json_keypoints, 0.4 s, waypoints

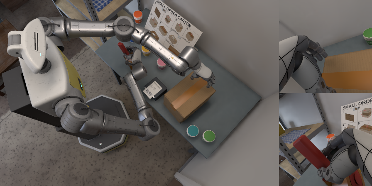R 447 160 214, -44 72 -54, 81 57 10, 17, tips 15 31 134, 25 64 135, 7 64 135, -10 63 130. L 743 -261 287, 0 -2 -100, -66 75 -2, 81, tips 11 -3 134, 25 -99 135, 7 -100 135, -12 -100 131. Base. Camera 319 -529 1374, 7 32 -95, 91 -42 -7
{"right": {"points": [500.4, 73.5, 278.0, 432.4, 149.3, 211.9, 462.1, 170.3, 215.5], "thumb": [15.5, 31.4, 133.6], "index": [25.4, 64.3, 135.1], "middle": [7.3, 64.0, 135.4], "ring": [-10.4, 62.8, 130.3]}, "left": {"points": [743.3, -257.7, 406.7, 709.7, -222.9, 285.9, 776.2, -298.5, 287.6], "thumb": [10.8, -2.6, 133.6], "index": [24.8, -99.4, 135.4], "middle": [6.7, -99.7, 135.4], "ring": [-11.5, -99.8, 131.2]}, "base": [0.0, 0.0, 0.000]}

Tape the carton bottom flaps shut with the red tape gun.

{"right": {"points": [471.3, 114.8, 276.6, 418.5, 183.6, 192.9, 435.9, 196.2, 195.1], "thumb": [7.5, 63.3, 121.5], "index": [21.9, 43.6, 126.2], "middle": [6.7, 59.4, 133.8], "ring": [-10.2, 58.6, 128.6]}, "left": {"points": [741.5, -259.1, 407.6, 708.3, -224.4, 286.8, 774.4, -299.7, 288.6], "thumb": [10.9, -3.5, 133.5], "index": [24.8, -99.0, 135.4], "middle": [6.7, -99.1, 135.5], "ring": [-11.5, -99.5, 131.2]}, "base": [0.3, -0.1, 0.000]}
